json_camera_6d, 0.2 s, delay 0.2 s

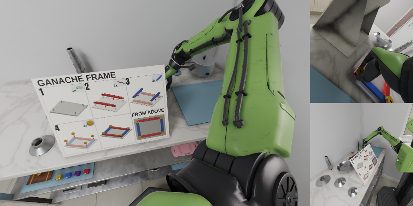R 46 -70 670, 0 67 74, -94 25 -22, 11, tips 14 28 125, 16 65 126, 7 44 71, -10 42 64. Base. Head -38 48. Camera 492, 0 -67 -74
{"arm": {"position": [0.046, -0.070, 0.670], "rotation": [0.337, 0.699, -0.630, -0.942, 0.252, -0.224], "gripper": 0.011, "thumb": [0.014, 0.028, 0.125], "index": [0.016, 0.065, 0.126], "middle": [0.007, 0.044, 0.071], "ring": [-0.010, 0.042, 0.064]}, "base": [0.000, 0.000, 0.000], "head": [-0.663, 0.839]}

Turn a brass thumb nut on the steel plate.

{"arm": {"position": [0.045, -0.070, 0.669], "rotation": [0.336, 0.699, -0.631, -0.942, 0.252, -0.223], "gripper": 0.019, "thumb": [0.008, 0.024, 0.125], "index": [0.022, 0.070, 0.126], "middle": [0.007, 0.044, 0.070], "ring": [-0.010, 0.042, 0.064]}, "base": [0.000, 0.000, 0.000], "head": [-0.662, 0.839]}
